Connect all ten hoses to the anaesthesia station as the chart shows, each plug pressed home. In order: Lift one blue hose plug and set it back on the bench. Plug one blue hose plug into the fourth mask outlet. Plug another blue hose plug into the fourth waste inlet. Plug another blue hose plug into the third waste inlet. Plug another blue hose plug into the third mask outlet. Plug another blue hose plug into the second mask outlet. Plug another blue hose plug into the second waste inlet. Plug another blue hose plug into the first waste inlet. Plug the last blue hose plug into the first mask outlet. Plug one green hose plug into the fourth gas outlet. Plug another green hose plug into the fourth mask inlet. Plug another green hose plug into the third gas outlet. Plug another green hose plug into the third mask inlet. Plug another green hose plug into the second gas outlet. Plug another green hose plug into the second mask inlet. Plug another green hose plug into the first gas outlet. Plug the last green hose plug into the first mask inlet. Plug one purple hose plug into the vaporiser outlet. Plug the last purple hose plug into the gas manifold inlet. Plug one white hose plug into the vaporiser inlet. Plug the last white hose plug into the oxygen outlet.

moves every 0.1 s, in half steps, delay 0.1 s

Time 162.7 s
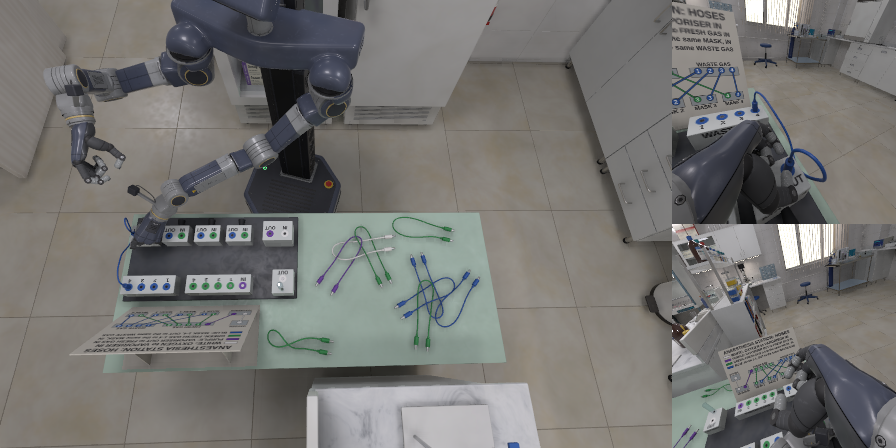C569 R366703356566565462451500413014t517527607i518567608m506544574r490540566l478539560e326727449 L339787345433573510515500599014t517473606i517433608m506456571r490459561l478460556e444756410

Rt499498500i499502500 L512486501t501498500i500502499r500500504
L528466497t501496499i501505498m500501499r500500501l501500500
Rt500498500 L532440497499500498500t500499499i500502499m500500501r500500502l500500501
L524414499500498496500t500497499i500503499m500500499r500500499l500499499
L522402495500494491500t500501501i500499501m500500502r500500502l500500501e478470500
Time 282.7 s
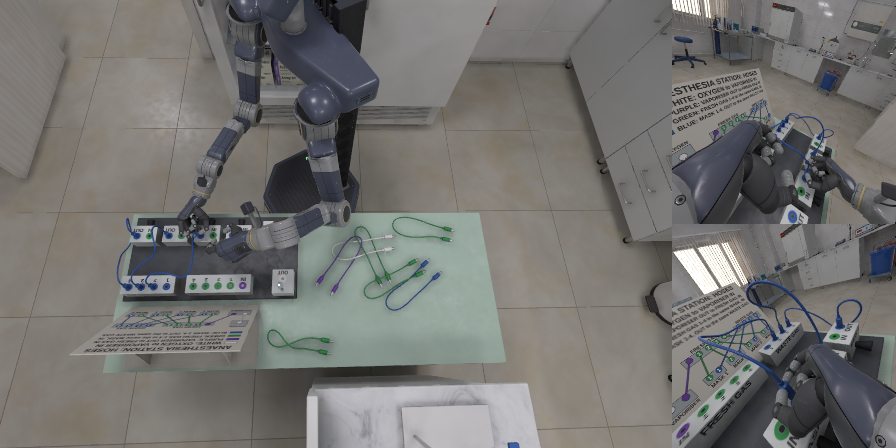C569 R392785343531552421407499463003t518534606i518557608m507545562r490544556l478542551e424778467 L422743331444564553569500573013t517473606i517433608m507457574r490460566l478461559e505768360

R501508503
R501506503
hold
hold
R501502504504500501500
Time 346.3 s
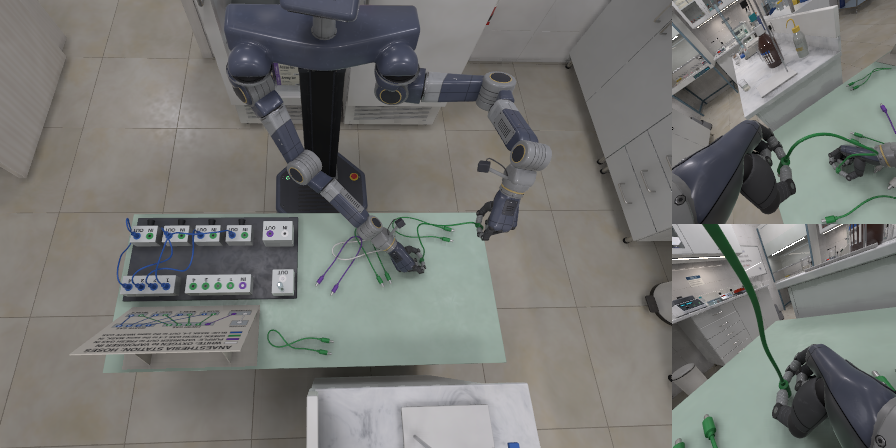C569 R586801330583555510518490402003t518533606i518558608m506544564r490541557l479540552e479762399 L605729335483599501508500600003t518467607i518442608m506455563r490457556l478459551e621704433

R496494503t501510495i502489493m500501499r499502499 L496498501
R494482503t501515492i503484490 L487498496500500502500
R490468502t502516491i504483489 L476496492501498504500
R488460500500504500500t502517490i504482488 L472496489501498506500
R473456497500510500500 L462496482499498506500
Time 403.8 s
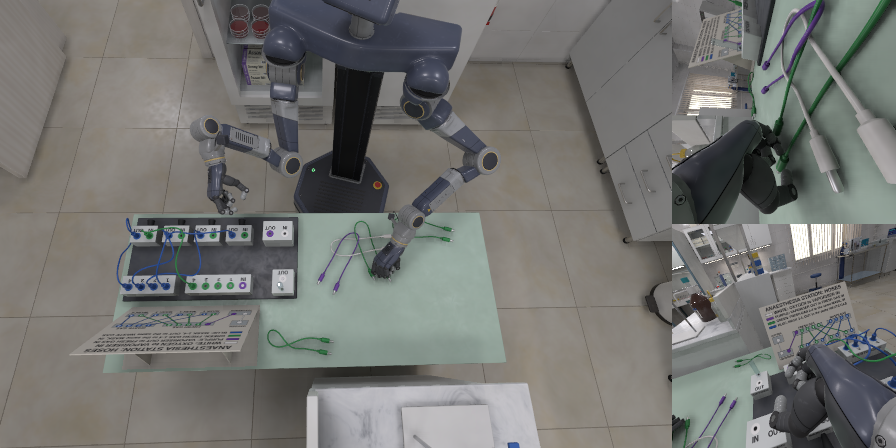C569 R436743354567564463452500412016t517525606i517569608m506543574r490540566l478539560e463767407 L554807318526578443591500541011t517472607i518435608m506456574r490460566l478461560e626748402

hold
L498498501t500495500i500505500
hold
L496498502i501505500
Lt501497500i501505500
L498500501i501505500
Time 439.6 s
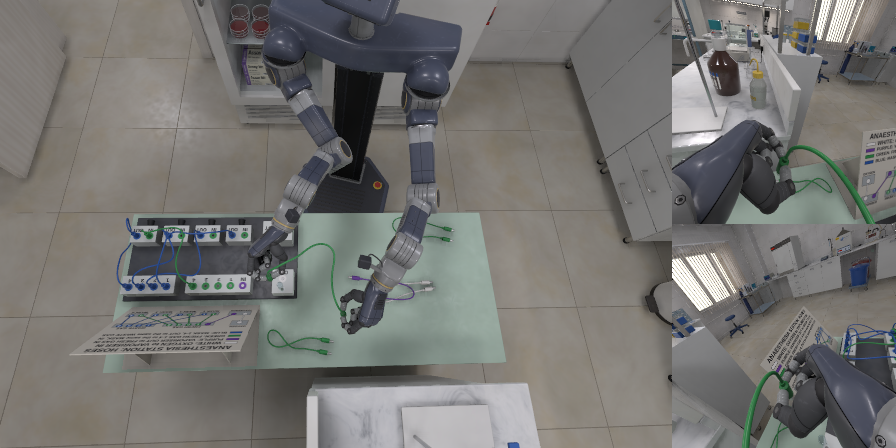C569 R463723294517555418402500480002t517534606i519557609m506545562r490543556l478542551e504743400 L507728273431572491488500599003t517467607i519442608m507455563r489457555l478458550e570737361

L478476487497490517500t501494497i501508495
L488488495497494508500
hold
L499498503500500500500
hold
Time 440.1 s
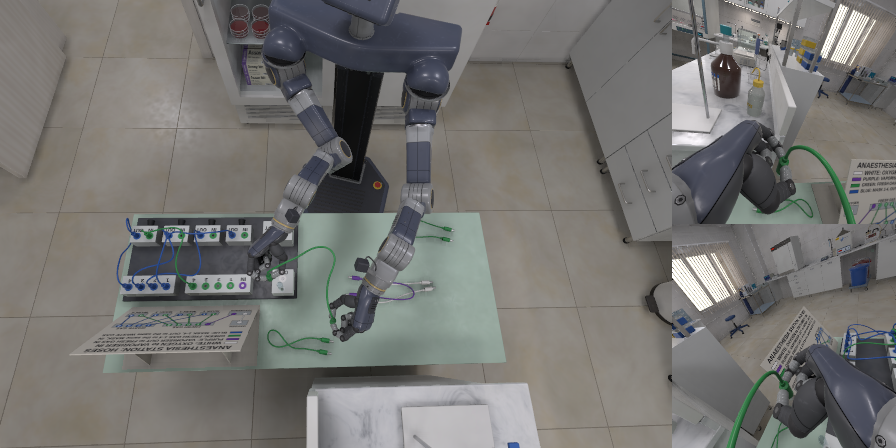C569 R463723294517555418402500480002t517534606i519557609m506545562r490543556l478542551e504743400 L501723269423562484481501598003t518467607i519442608m507455563r489457555l478458550e566737361

hold
B500500499
B500499492
B501498480
B502496465
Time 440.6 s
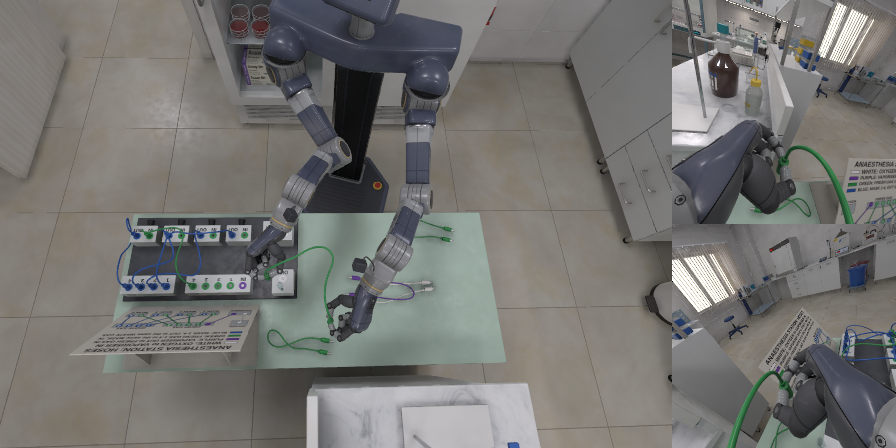C569 R460723295515555418402500482002t517534606i519557609m506545562r490543556l478542551e503743401 L498723269423562486482500598003t518467607i519442608m507455563r489457555l478458550e565736360

B503495452
B503494442
B503493435
B503492430
Rt503516493 B504492429
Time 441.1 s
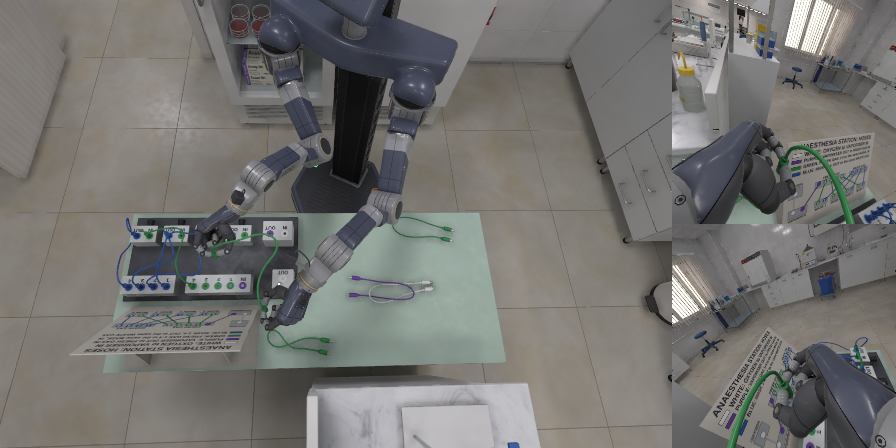C569 R422723311498555416400500503002t517534606i519557609m506545562r490543556l478542551e489743405 L454723278422562503504500600003t518467607i519442608m507455563r489457555l478458550e541736353

B504493432
B503494438
B502494446
B502495457
B502497471
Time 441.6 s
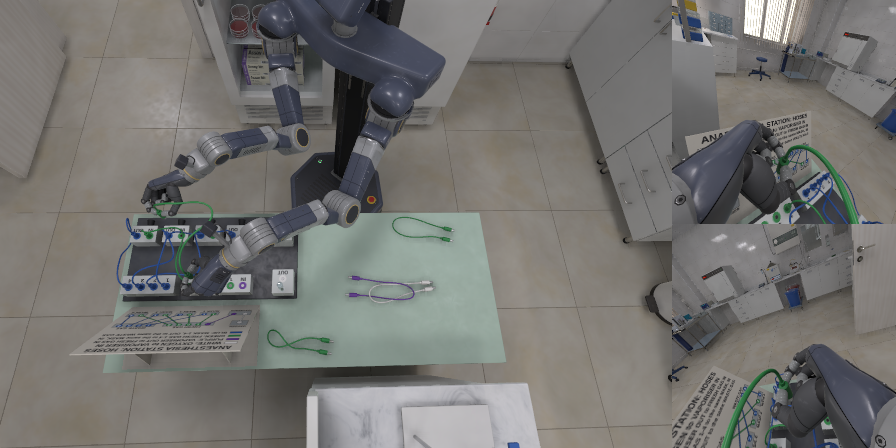C569 R385723339478555419404500526003t518534607i519557609m506545562r490543556l478542551e471743414 L408723299425562521527500596003t518467607i519442608m507455563r489457555l478458550e509736351

B501499485
hold
hold
hold
hold
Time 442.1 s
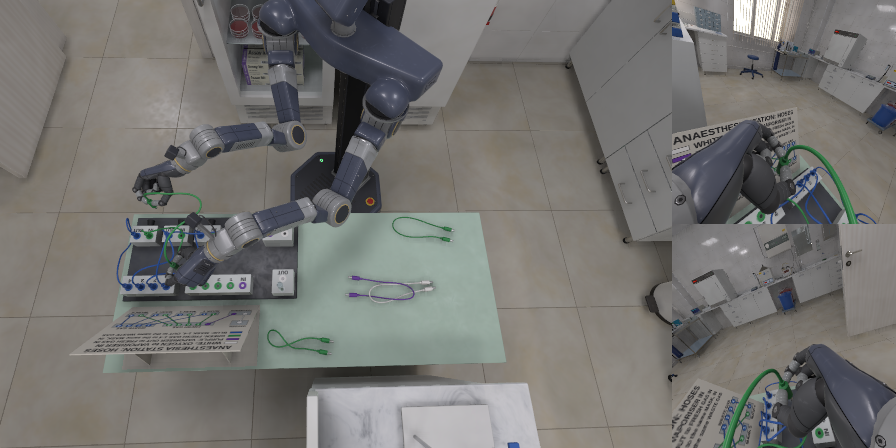C569 R380723344475555420405500530003t518534607i519557609m506545562r490543556l478542551e467743417 L401723303425562524531500595003t518467607i519442608m507455563r489457555l478458550e502736352

hold
R499506504 L498526503
R499512504 L498556503
R498520503 L497582505
R497524505 L497596505
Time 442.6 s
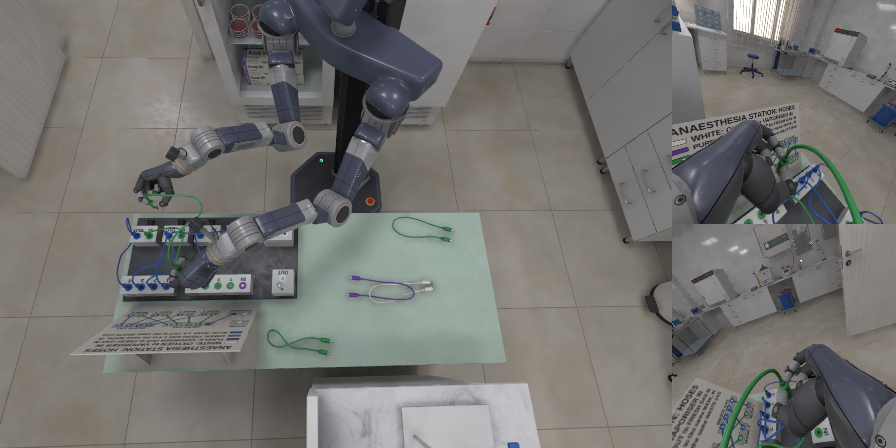C569 R380725344475555420405500530003t518534607i519557609m506545562r490543556l478542551e468744417 L401731303426562524531500595003t518467607i519442608m507455563r489457555l478458550e503740353

R497524505500502500500 L496604507
R498524506 L494604506
R498526506 L495604504500502500500
R497526505 L497604505e510530517
R498524503 L497604505t500492496i502509494
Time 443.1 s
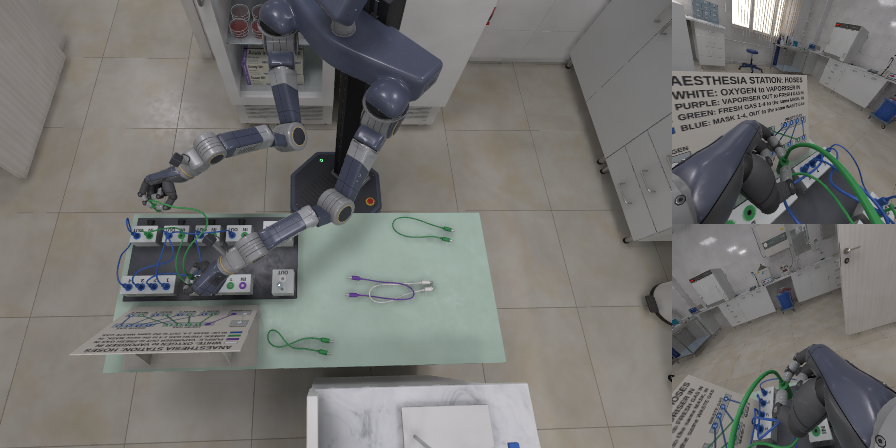C569 R379732345474555420405500531003t518534607i519557609m506545562r490543556l478542551e468749420 L399760304426562525532500595003t518467607i519442608m507455563r489457555l478458550e506753360

R498524503 L499600502t500493497
R498520503 L501578503
R499512504 L501552503t500491496i501510494
R499506504500502500500 L501524503t500492496i501509494
Lt500494497i501508495
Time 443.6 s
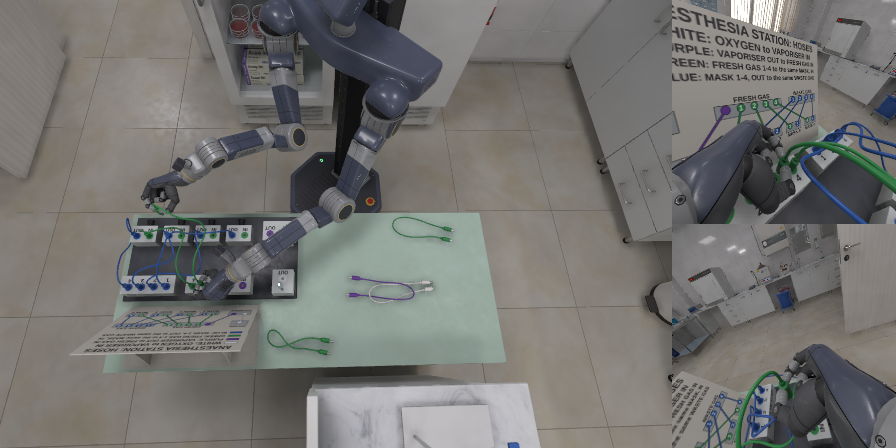C569 R378737345474555420405500531003t518534607i519557609m506545562r490543556l478542551e468752422 L399782304426562525532500595003t517467607i518442608m507455563r489457555l478458550e507759364

R501498503
hold
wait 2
L502506504498500496500
L503512502497500493500
L503512502
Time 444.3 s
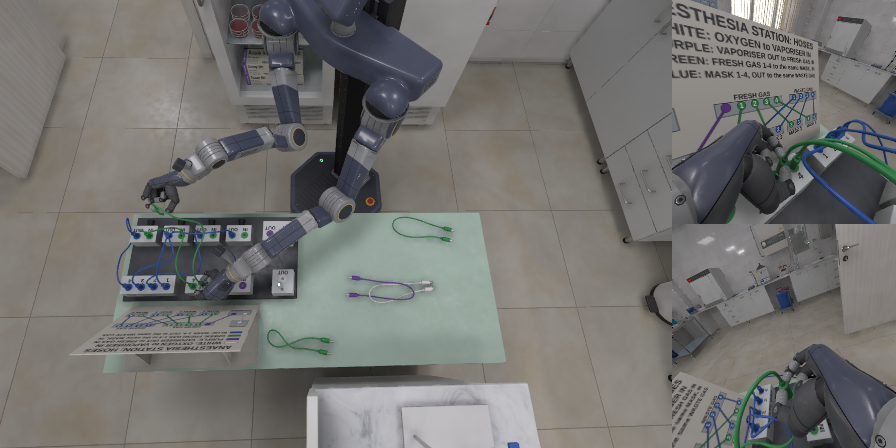C569 R378738345473555421405500532003t518534607i519557609m506545562r490543556l478542551e468752422 L399784304427564524532501595003t517467607i518442608m507455563r489457555l478458550e507759364

L501508503
L501510503
L501510503
hold
hold
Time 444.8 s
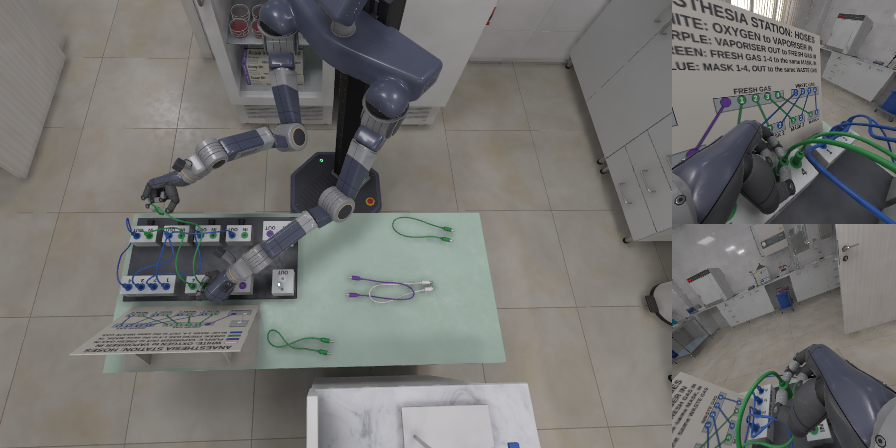C569 R378738345473555421405500532003t518534607i519557609m506545562r490543556l478542551e468752422 L399786304428565524532501595003t517467607i518442608m507455563r489457555l478458550e507759365

hold
L501502503497500493500t500496498i501507496
L502502504496500488500t500495498
L502506504496500485500
L501508503496500485500t500494497
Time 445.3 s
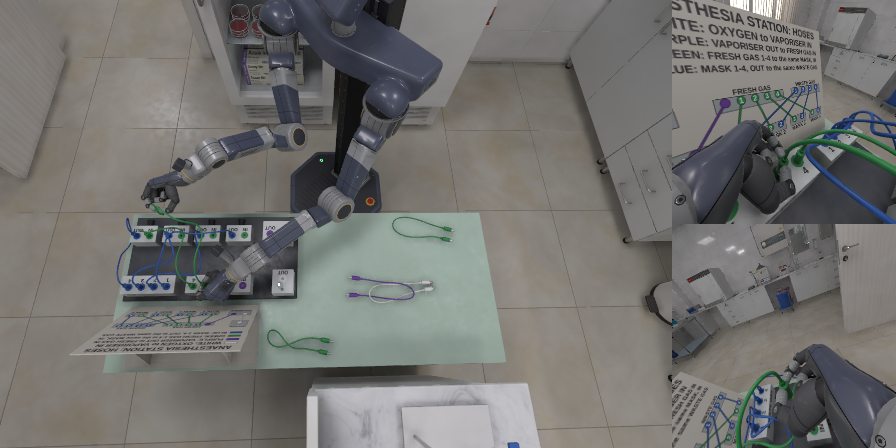C569 R378738345473555421405500532003t518534607i519557609m506545562r490543556l478542551e468752422 L399787304431569523532501595003t517467607i518442608m507455563r489457555l478458550e507758364

hold
L503504502i502508495
hold
L503502502
hold
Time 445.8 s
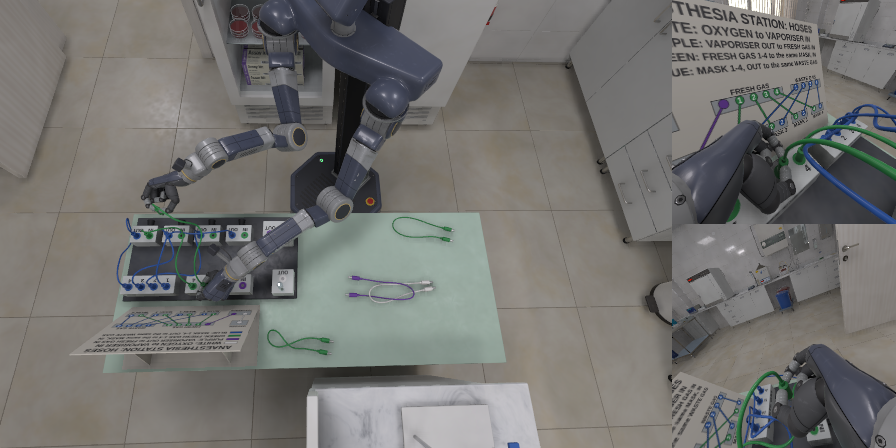C569 R378738345473555421405500532003t518534607i519557609m506545562r490543556l478542551e468752422 L400788304435573521532501595003t518467606i519442608m507455563r489457555l478458550e505757364

Lt500491496i501510494r500500501l500500501
L502500504t501485492i502515490m500500501
Lt501484491i503516489
L502510504t502483491i504517489m500499500
L502518504m500500499
L502522504r500500499
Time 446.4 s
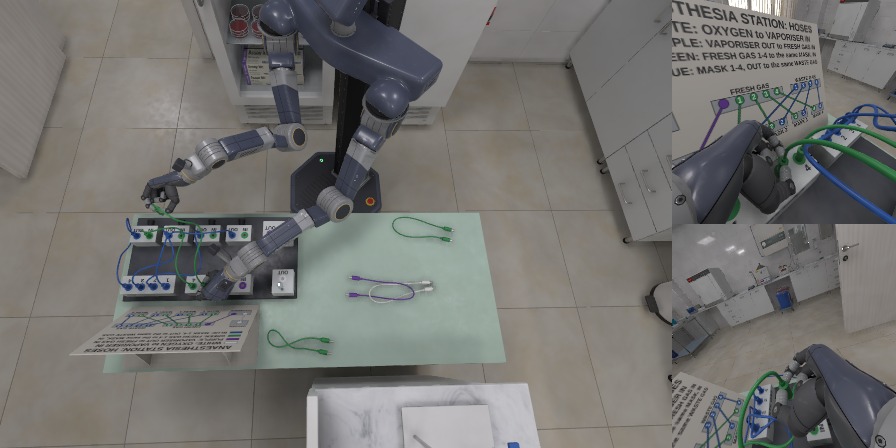C569 R378738345473555421405500532003t518534607i519557609m506545562r490543556l478542551e468752422 L400788304435573521532501595003t518467606i519442607m507455564r490457556l478458551e506757364

L502526504
L502528504
Ri504481485
L504510505
L504504505
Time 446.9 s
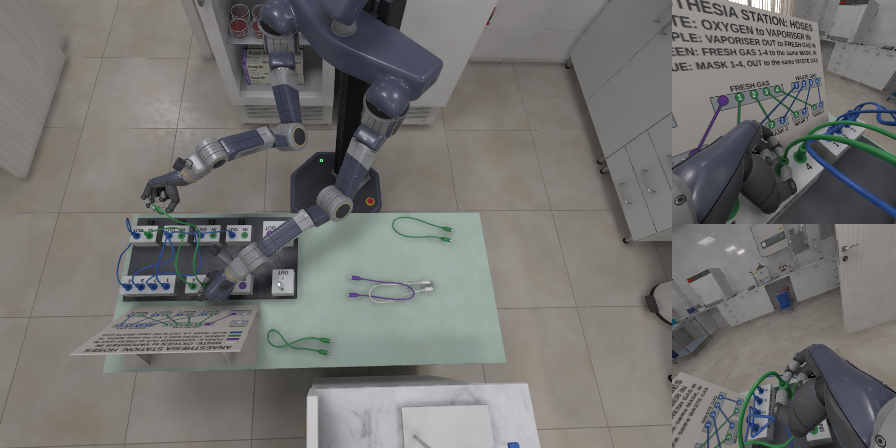C569 R378737345473555421405500532003t518533607i519556609m506545562r490543556l478542551e468752422 L399790303434573521532502595003t519467606i518442607m507455563r490457556l478458551e505757364

hold
hold
hold
hold
L502502504t500488494i503512493
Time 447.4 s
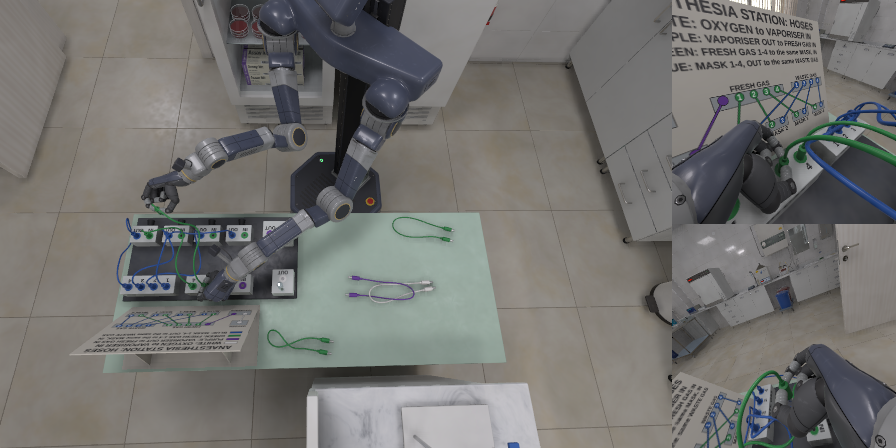C569 R378738345473555421405500532003t519533607i519556609m506545562r490543556l478542551e468752422 L400790303435573521532501595003t519467607i518442607m507455563r490457556l478458551e505758364

L502500504t500497499i501503499
L501498506t499501500i499499500
L502494504t499503501i495497500
L510486500t499504500i498496500
L519478496t500506500i499494500m500500501r500500501l500500501
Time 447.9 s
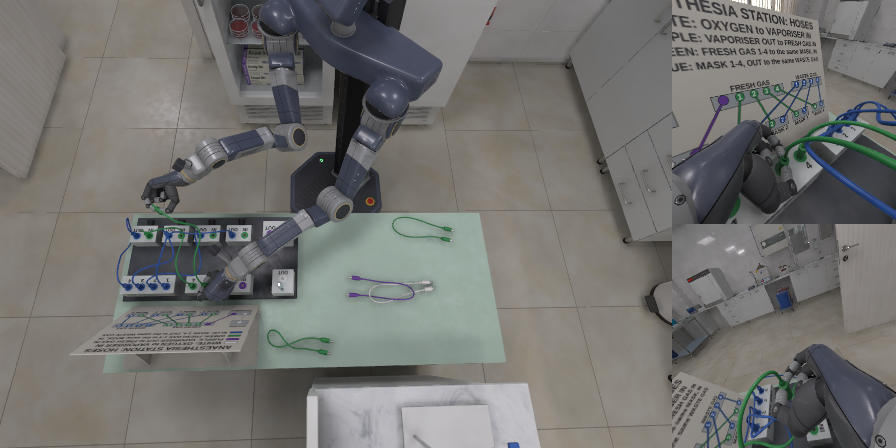C569 R378738345473555421405500532003t519533607i519556609m506545562r490543556l478542551e468752422 L400790304435573522532500595006t519468607i519440608m507455563r490457556l478458551e506758364

L516482498t499505501i498493500m500501505r500502504l501502503
Lt499503500i499495500m500501506r500501504l501503505
Lm500500506r500502506l501501504
Lm500500506l500500502
Lm500500505r500500503l500500502
